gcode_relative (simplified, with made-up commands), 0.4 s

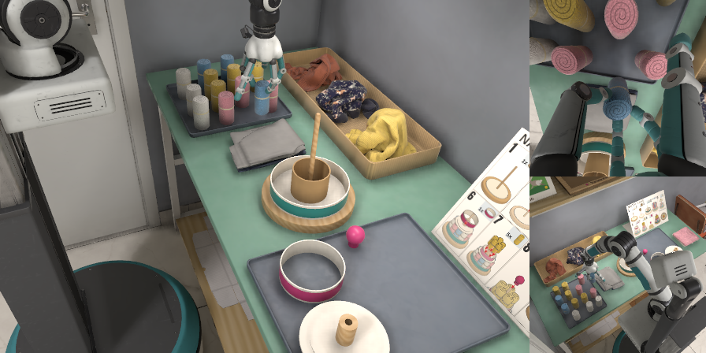R 596 135 920, 0 0 -100, 70 -71 0, 40, tips 0 -27 146, 102 -33 138, 16 22 146, -17 23 147, -102 -33 138. Base. Camera 91 -933 1574, 34 69 -65, 91 -42 3

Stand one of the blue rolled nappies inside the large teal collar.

G91 G1 X28.6 Y-86.6 Z27.2 A0.3 B0.0 C9.7 S24.0
